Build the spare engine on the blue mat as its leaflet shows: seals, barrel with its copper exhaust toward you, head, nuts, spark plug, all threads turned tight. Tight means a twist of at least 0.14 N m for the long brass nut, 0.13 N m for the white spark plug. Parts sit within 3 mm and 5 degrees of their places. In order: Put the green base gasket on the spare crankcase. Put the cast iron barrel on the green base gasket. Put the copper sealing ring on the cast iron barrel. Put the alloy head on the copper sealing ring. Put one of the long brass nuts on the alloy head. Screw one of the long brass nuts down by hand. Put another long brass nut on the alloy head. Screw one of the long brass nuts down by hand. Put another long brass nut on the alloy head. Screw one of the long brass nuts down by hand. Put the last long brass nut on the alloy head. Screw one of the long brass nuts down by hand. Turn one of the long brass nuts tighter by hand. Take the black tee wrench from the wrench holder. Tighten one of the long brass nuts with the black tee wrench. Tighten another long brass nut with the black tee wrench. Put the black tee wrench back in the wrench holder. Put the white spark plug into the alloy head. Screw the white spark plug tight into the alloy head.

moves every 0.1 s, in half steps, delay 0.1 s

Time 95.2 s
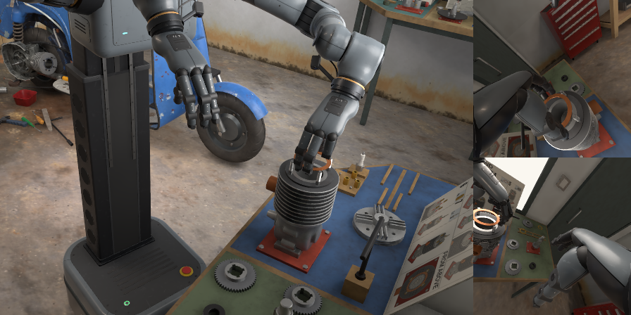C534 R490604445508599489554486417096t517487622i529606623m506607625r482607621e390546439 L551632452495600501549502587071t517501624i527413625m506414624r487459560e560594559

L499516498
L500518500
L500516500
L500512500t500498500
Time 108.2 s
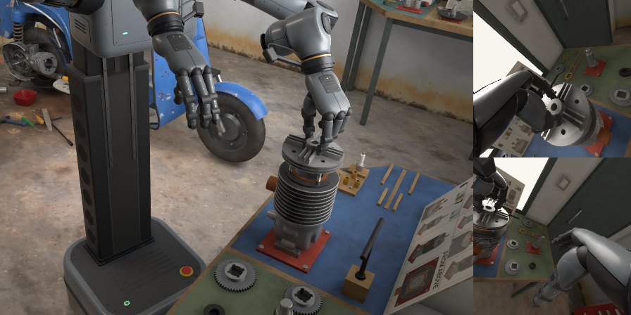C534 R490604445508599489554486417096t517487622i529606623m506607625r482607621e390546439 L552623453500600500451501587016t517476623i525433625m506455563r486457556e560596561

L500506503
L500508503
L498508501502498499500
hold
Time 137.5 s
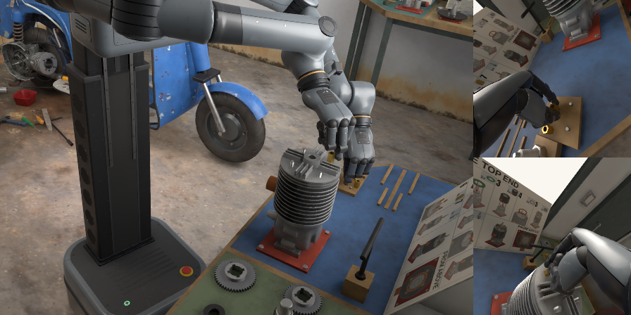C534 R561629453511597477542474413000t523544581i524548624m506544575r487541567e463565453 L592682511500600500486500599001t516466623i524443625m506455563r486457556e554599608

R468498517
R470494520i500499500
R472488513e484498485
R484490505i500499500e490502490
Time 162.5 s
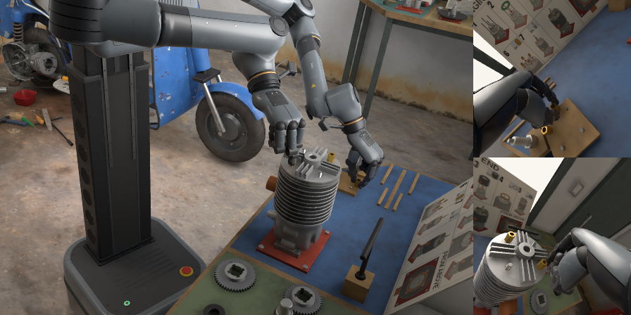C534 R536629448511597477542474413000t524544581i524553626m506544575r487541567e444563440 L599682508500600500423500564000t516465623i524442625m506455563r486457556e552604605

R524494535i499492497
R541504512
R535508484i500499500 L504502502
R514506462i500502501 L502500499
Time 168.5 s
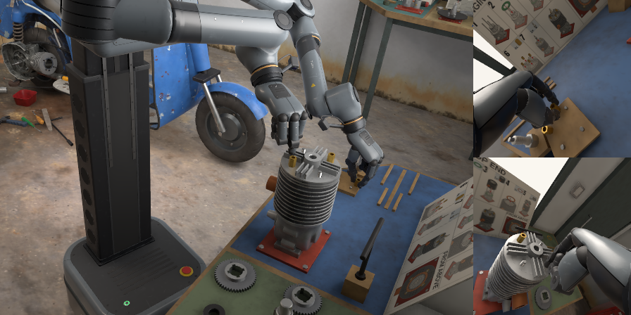C534 R541628453511597476542474413000t524544581i523547624m506544575r487541567e450565443 L599682509500600500423500564000t517465623i524442625m506455563r486457556e552604606

R488502461 L498446497
R474500475i500499500 L497422500
R466498498 L496410498i499511496
R470496520i500496499 L492408489t503491498e515448506
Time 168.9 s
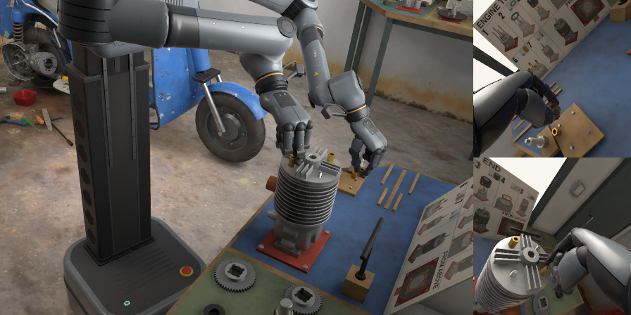C534 R539629446511597477542474413000t524544581i524549624m506544575r487541567e445564440 L599669509500600500423500564000t517464623i524443625m506455563r486457556e554595609

R481486532i500498499 L482414473e517458492
R492474536i500495499 L470424457
R499468526i500497499 L460438443
R500468510 L453448430
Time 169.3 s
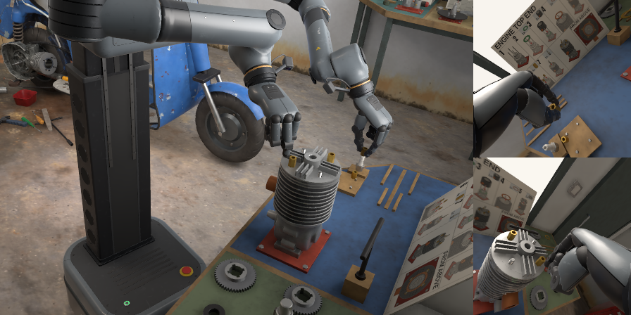C534 R535625452511597477542474413000t524544581i524548624m506544575r487541567e445561440 L593651501500600500423500564001t517466624i524443625m506455563r486457556e558591604

R496462498501498502500i500499500 L452454426
R488458494504496502500 L450450423
R471464492i500499500 L449450426
R451472492504496502500 L449450426
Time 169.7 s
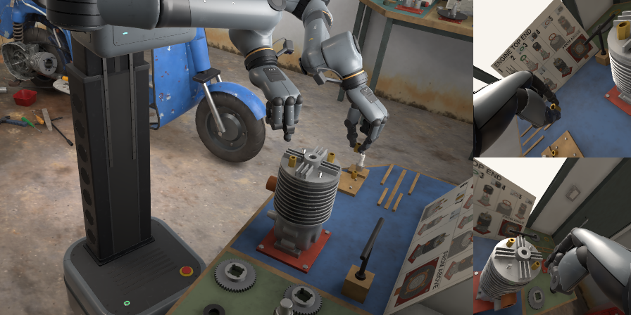C534 R533617452511597478544476413000t524544581i524547624m506544575r487541567e440557439 L583640485500600500423500564001t517466624i524443625m506455563r486457556e561595590

R429474488504494502500 L450452427
R412474483505494504500 L449450426e505498416
R406474481505494504500 L448452427e502492416
R404474482505494504500 L449452428
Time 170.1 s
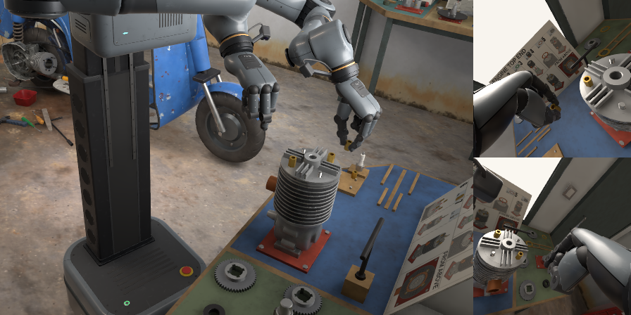C534 R517612450510598482548479415000t524544581i523547624m506544575r487541567e421552434 L572630469500600500423500564001t517466624i524443625m506455563r486457556e562596572

R405474484506496505500 L450452427499498498500
R414474485506496505500 L452452429
R428480487505496504500 L456460435
R442484489502496503500 L460470443
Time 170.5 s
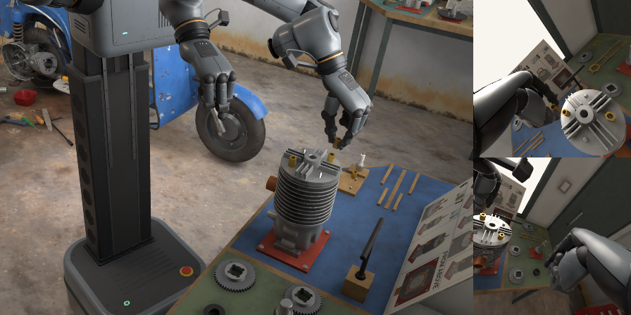C534 R497606446508599486551484416000t524544581i523547624m506544575r487541567e398549436 L561619453500600500422500563001t517466624i524443625m506455563r486457556e559594554

R462488493502496503500 L469492456
R479492496 L479512468
R492498499 L488528481
L494536489e495508496
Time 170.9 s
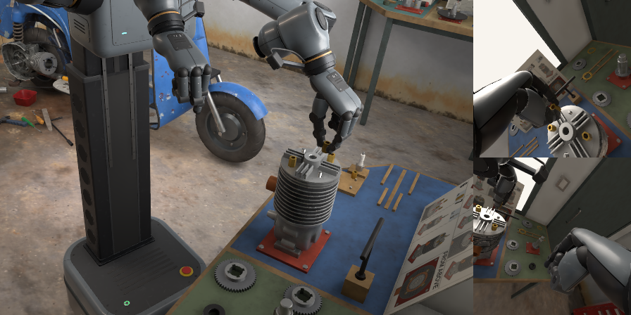C534 R489604445508599488553486417000t524544581i523547624m506544575r487541567e389548438 L555619444500600500422500563001t517466624i524443625m506455563r486457556e555594546

L498534497500500500500
L500522500
L500510500
hold
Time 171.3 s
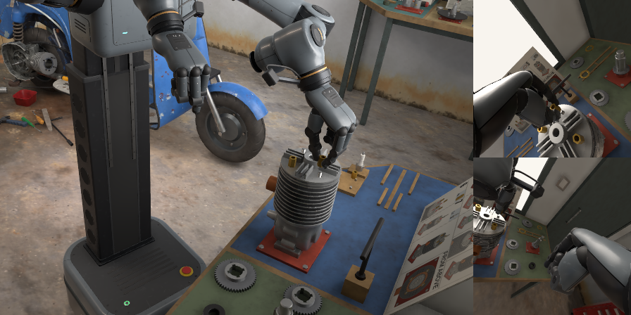C534 R489604445507599488553486417000t524544581i523547624m506544575r487541567e390548438 L554625443500600500422500563001t517466624i524443625m506455563r486457556e555595546

hold
L500500500
L501504502499500496500
L501508502497500492500
L501510502498500494500
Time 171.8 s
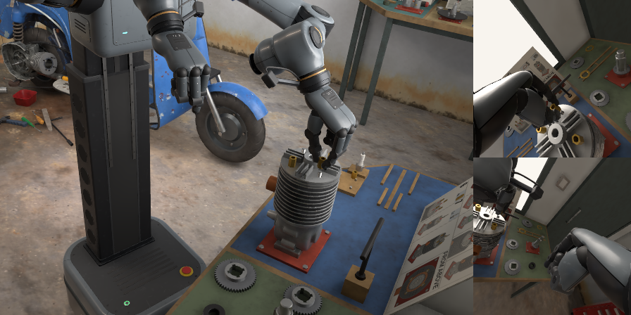C534 R489604445507599488553486417000t524544581i523547624m506544575r487541567e390548438 L555626443502600499422502563001t517466624i524443625m506455563r486457556e555596546

L501510502
L500510500
L500510500
L500510500
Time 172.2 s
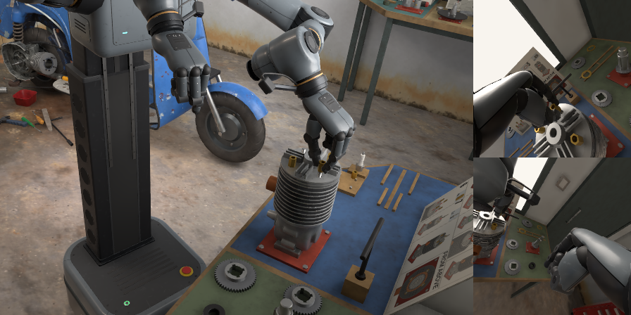C534 R489604445507599488553486417000t524544581i523547624m506544575r487541567e390548438 L555628443504600499423504563001t517466624i524443625m506455563r486457556e555597547

L500508500
L498506501
L500506500
L500500500
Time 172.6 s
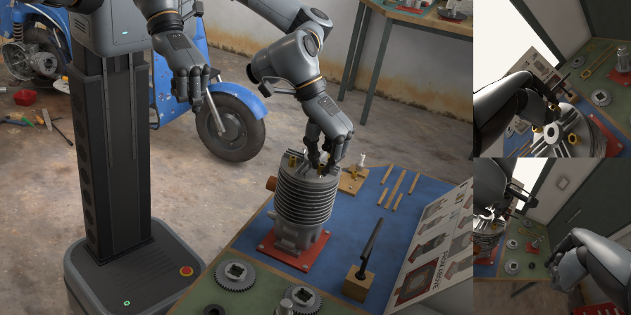C534 R489604445507599488553486417000t524544581i523547624m506544575r487541567e390548438 L555629443504600499422504563000t517465623i524444625m506455563r486457556e555597547

Lt502489497
hold
hold
hold
hold
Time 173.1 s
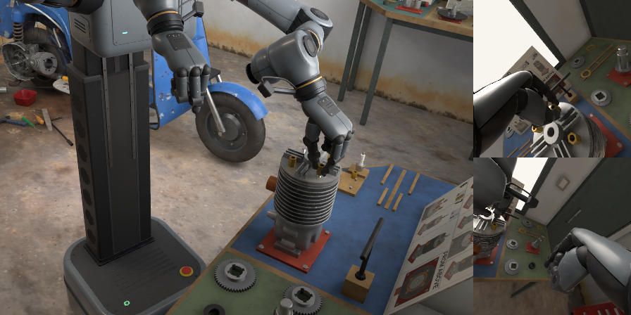C534 R489604445507599488553486417000t524544581i523547624m506544575r487541567e390548438 L555629443504600499423504563000t517466624i524443625m506455563r486457556e555597547

L502500499500504500500
L502500499503538500500
L500502497503578500500
L500502497503598500500
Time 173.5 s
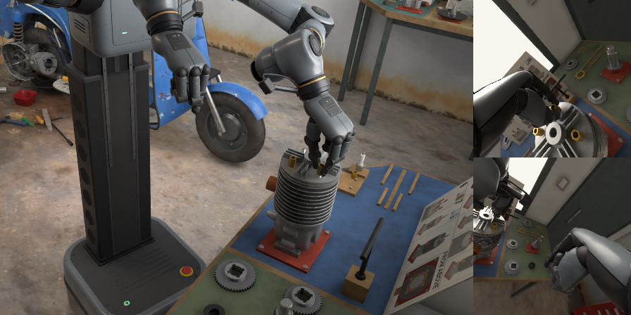C534 R489604445507599488553486417000t524544581i523547624m506544575r487541567e390548438 L555629443504600499444503583001t516466624i524443625m506455563r486457556e557596552

L499502498504602499500
L499502498504602499500
L499502498506602501500
L499500498506602501500
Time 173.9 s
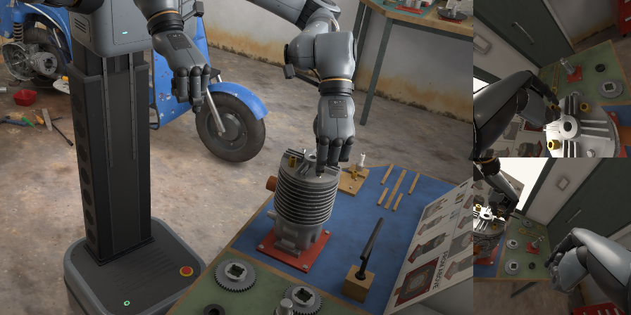C534 R489604445507599488553486417000t524544581i523547624m506544575r487541567e390548438 L555629442505600500517499599000t516466624i524443625m506455563r486457556e560590555

L498500497503598500500
L498498497501564502500
L497494500501524502500
L497494500500506500500
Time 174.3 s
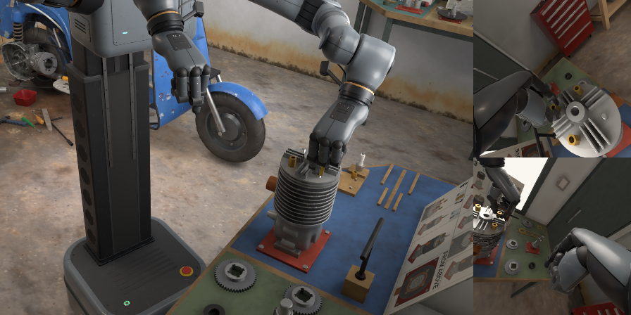C534 R490604445507599488553486417000t524544581i523547624m506544575r487541567e390548438 L555629442505600499560498580001t517466624i524443625m506455563r486457556e558587548

hold
hold
Lt501493498i499505498
Lt500499500i500501500
Lt500501500i500499500
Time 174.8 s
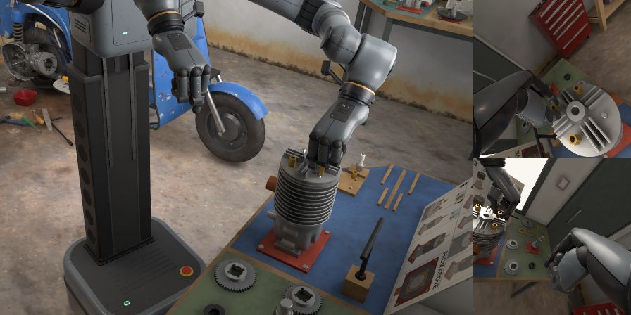C534 R490604445507599488553486417000t524544581i523547624m506544575r487541567e390548438 L554629442505600499561498580002t517467624i524442625m506455563r486457556e558587547

Lt500501500i500498500
Lt500501500i500498500
Lt500502500i500497500
Lt501504499i501495500m500501504r500501503
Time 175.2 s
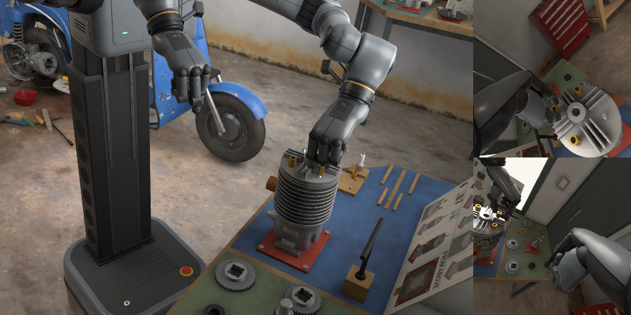C534 R489604445507599488553486417000t524544581i523547624m506544575r487541567e390548438 L554628442505600499561498580005t516469624i525440625m506455563r486457556e558587547

Lm500500506r500502506
Lm500500506r500503507
Lt500499500m500500506r500501506
L500496500m500500505r500500504
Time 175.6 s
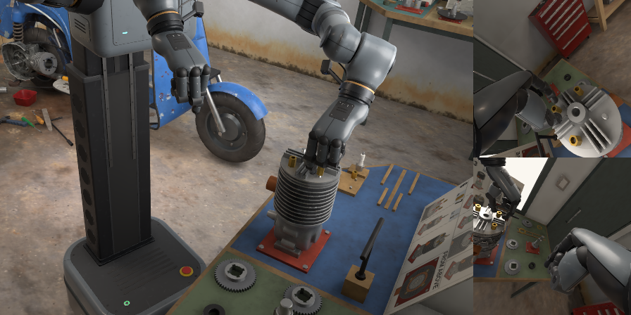C534 R489604445507599488553486416000t524544581i523547624m506544575r487541567e390548438 L554628442505600499561498579010t517473624i525436625m506456570r487460564e558587547

L500490500m500501504
L500482500
L500476500r500500501
R506502501 L500464500500502500500m500500501
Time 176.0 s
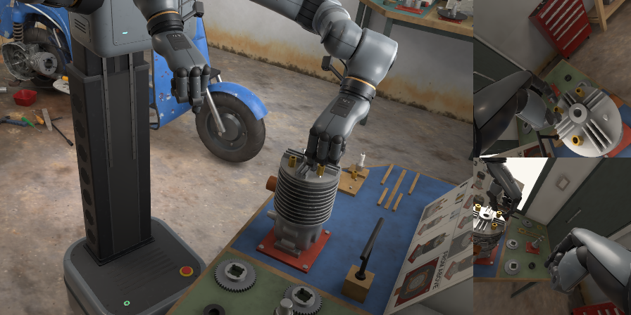C534 R489604445507599488553486416000t524544581i523547624m506544575r487541567e390548438 L554625442505600499561498580008t517471624i525436625m506456574r487460566e558586547

R517506500 L501446502500510500500
R536512498499502498500 L504440505501516502500
R562522496496504498500 L507454510501518502500
R585530496495506496500 L513476520501518502500
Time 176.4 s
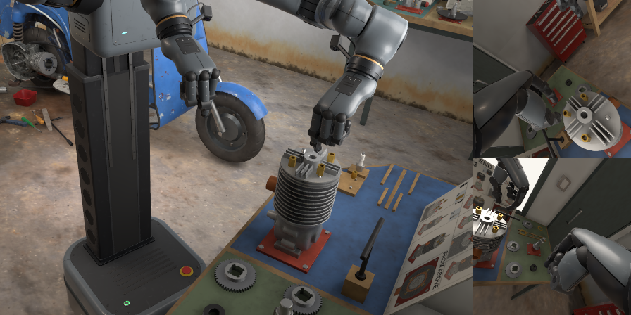C534 R497607444508599487552485416000t524544581i523547624m506544575r487541567e400550435 L554614443505600499568498573008t517471624i525436625m506456575r487460567e558581545

R600536497495506496500 L524498535501516502500
R609538498495506496500 L534518555501520502500
R610538497494506495500 L542532573501524502500
R608538497494506495500 L548542584501528502500t500501500
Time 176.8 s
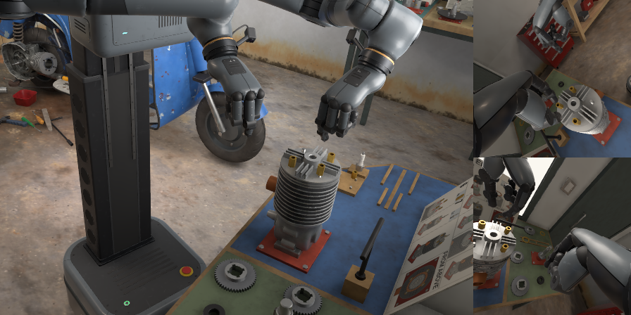C534 R521615443509598482547480414000t524544581i523547624m506544575r487541567e424556434 L561617454504600498579498561008t517471624i525436625m506456575r487460567e561583552

R600534497494506495500 L550544590501530502500e514512552
R588530497494506495500 L551546592501530502500e512506553
R570524497495504496500 L551546592501530502500
R550518497496502498500 L551546592503530500500
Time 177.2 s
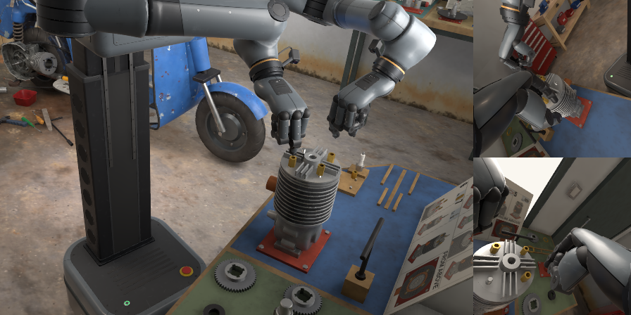C534 R540622442510597478543476413000t524544581i523547624m506544575r487541567e443562440 L573627474503600497591499542009t517472624i525436625m506456575r487460567e563586564

R533512498498502497500 L551546592503532500500
R516506498 L550546590504532502500
R506502498 L551548592504530502500
L553548590501530502500i500499500
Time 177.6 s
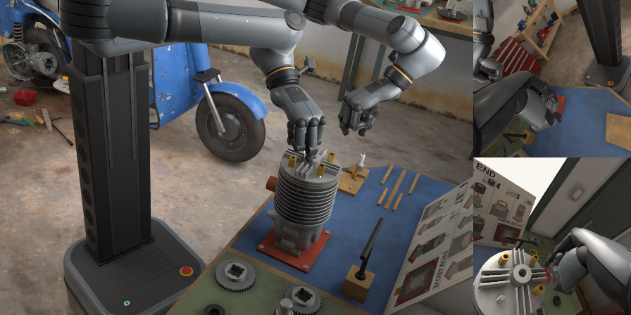C534 R545623442511597477542474413000t524544581i523547624m506544575r487541567e447563442 L584637494501600498598499520009t517472624i525436625m506456575r487460567e564588571

L552552589501532502500
L547560582503532500500
L541572572503534500500e496512498
L531580554503532500500e493516488
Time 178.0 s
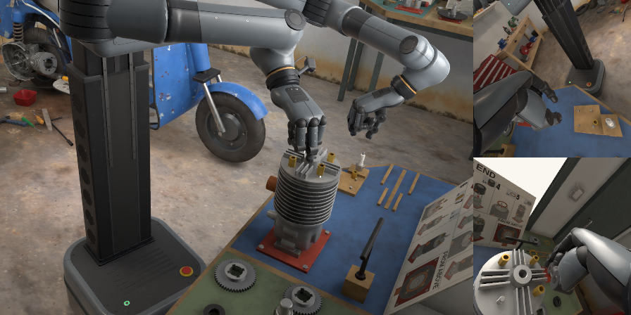C534 R545623442511597477542474413000t524544581i523547624m506544575r487541567e447563442 L594651513500600498600500495010t517472624i525435625m506456575r487460567e563591574

L521580534502528499500e492522476
L510574520502526499500
L504564509502520499500
L502550503503514498500
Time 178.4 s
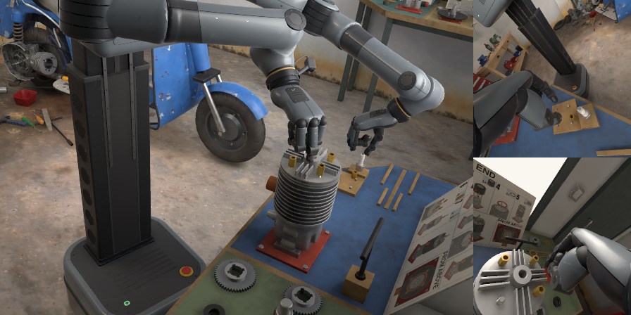C534 R545623442511597477542474413000t524544581i523547624m506544575r487541567e447563442 L597667518499600499597501476010t517472624i525435625m506456575r487460567e561596568

L500532500500510497500
L500518500
L501506502502502499500
L500500500
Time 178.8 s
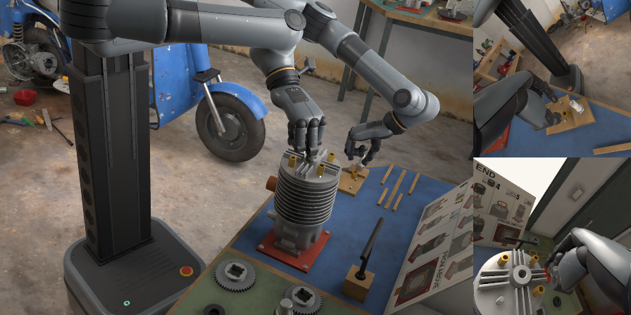C534 R545623442511597477542474413000t524544581i523547624m506544575r487541567e447563442 L598672518500600500596500471010t517472624i525435625m506456575r487460567e560598565

L499500498500500500500
hold
R506506508 L500506500
R518516524 L502518499
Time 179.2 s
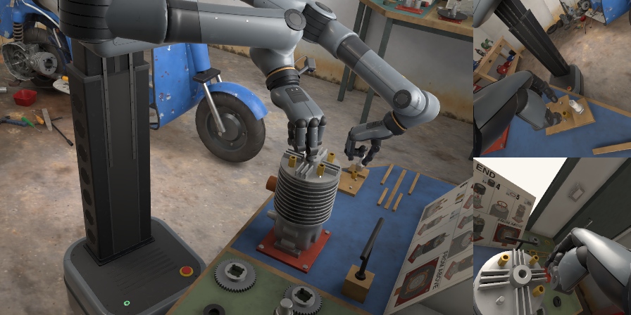C534 R546624442512597477542474413000t524544581i523547624m506544575r487541567e448564442 L597672518500600500596500471010t517472624i525435625m506456575r487460567e560598564

R532522529 L503532498
R542520516 L504546499
R541514494 L503548500t500499500i500501500
R526508471 L500534500499500498500
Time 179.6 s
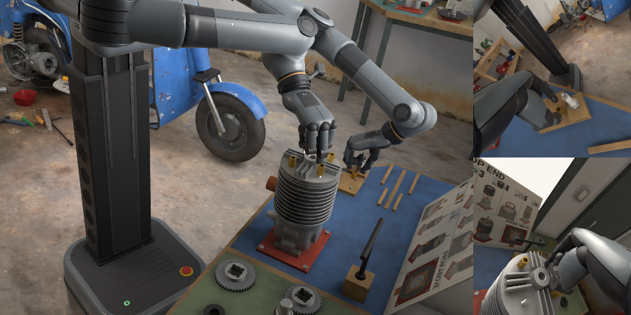C534 R554628445511597477542474413000t524544581i523547624m506544575r487541567e456567447 L598681518499600500596501471010t517472624i525435625m506456575r487460567e556601556

R503502460 L499516498i500501500
R482498469
R469498486
R468500507
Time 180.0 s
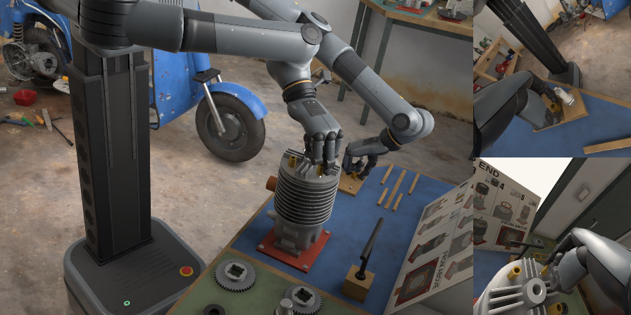C534 R552628439511597477542474413000t524544581i524549624m506544575r487541567e452566445 L598683518500600500596500471008t517471624i525436625m506456575r487460567e556602555

R476496525
R490492540i500497499
R510492540i500497499 Lt500495500i500506500
R534498525i500497499
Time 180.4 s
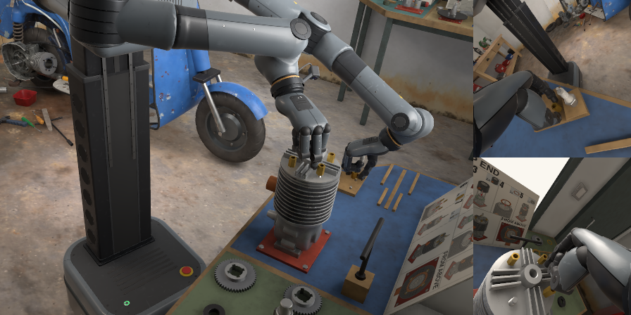C534 R549627445512597477542474413000t524544581i524548624m506544575r487541567e452565445 L598683518500600500596500471007t517470624i525437625m506456575r487460567e556602555

R540506497i500498499 Lt500495500i500506500
R526508471i500499500 Lt500495500i500506500
R503504460 L499500498t500497499i500504498
R482500466 Lt501494498i500508497m500500498r500500498
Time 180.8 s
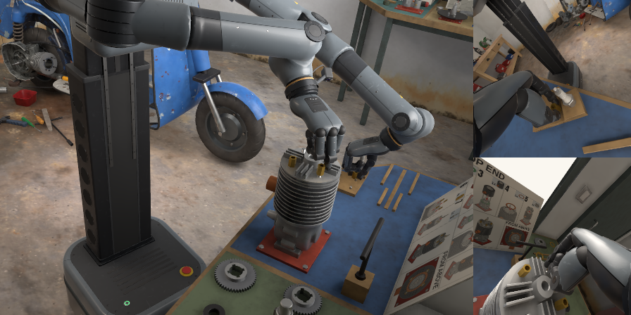C534 R555628441511597477542474413000t524544581i523547624m506544575r487541567e455567447 L598684518500600500596500471001t517467624i524442626m506456575r487460567e556602555

R471498484 Lt501490496i499511495m500500497r500500497
R469498508 Li499510496m500500497
R476496528 Lt502489497i499511496m500500497r500500497
R488492541 Lm500500497r500500497
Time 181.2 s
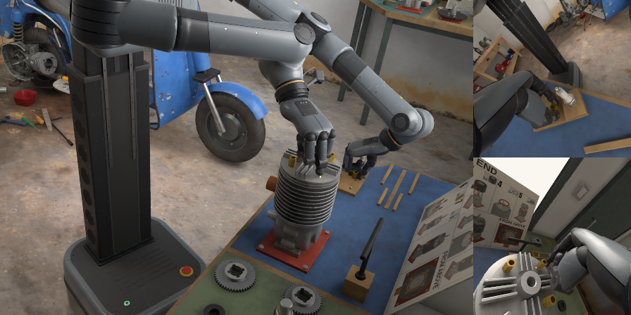C534 R549628441512597477542474413000t524544581i524550625m506544575r487541567e451565444 L598683518500600500596500471000t515466623i524443625m506456572r487460563e556602555

R508492541 Lm500500497r500500497
R534498525i500497499
R540506497i500499500e529518518 Lt503490497m500500497r500500497
R526508471
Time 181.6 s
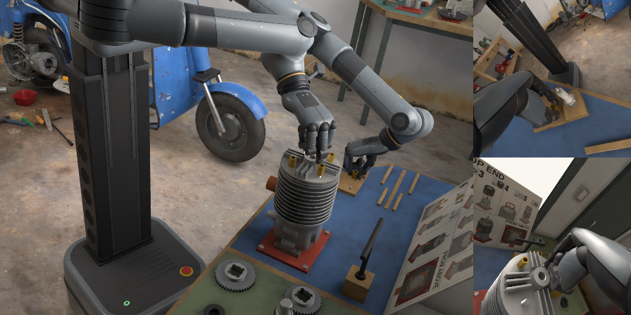C534 R554628446511597477542474413000t524544581i524547624m506544575r487541567e456567447 L598684518500600499596500471000t515465623i524443625m506456568r487460560e556602555

R503504460
R482498466 Lt504490497m500500497r500499498
R471498484 L497496500
R469498508 L498494501
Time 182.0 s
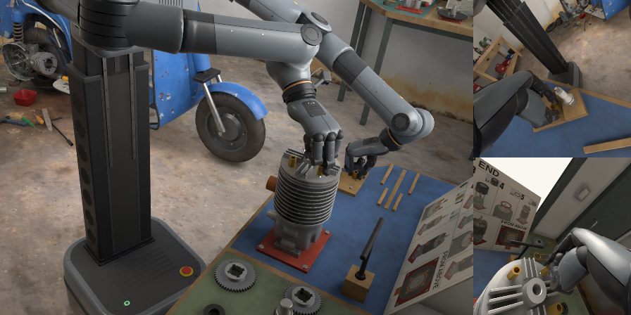C534 R552628439512597477542474413000t524544581i524549624m506544575r487541567e452567445 L598683518500600500596500471000t516466623i524442625m506456565r487459557e556602555

R476498528 L501494502m500499499r500498499
R488492541
R508492541i500497499
R534498525
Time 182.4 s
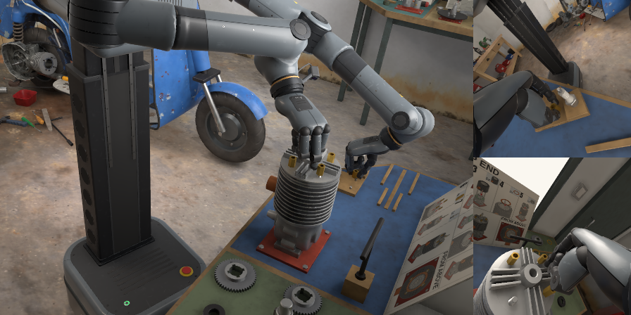C534 R549627445512597477542474413000t524544581i524547624m506544575r487541567e452566445 L598683518500600500596500471000t517466623i524442625m506455564r486457556e556602555

R540506497i500499500
R527508472
R503504460
R481500464
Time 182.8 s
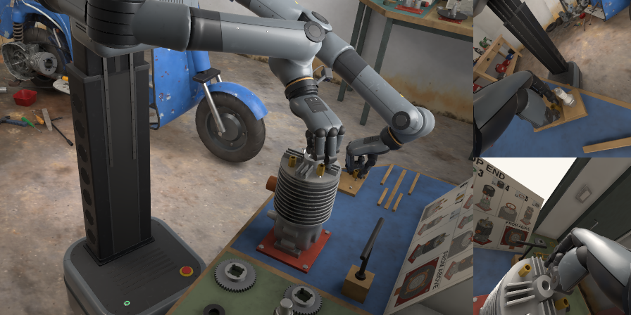C534 R555629442511597477542474413000t524544581i524547624m506544575r487541567e455567447 L599683518500600500596500471000t517466623i524442625m506455564r486457556e556602556

R470498483
R469498508
R476496528
R491492542
